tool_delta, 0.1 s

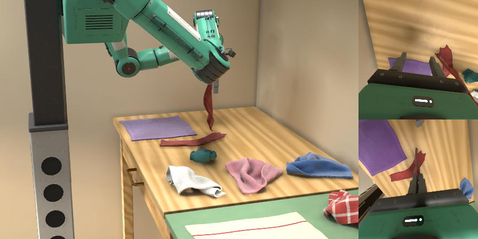R 116 433 1996, 10 98 15, 99 -11 1, 4. L 144 543 2184, 0 100 0, 27 0 -96, 64. Base. Camera 846, 0 30 95, 100 0 0

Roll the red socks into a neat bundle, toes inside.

R505526482497503498501 L500500500 B500500500
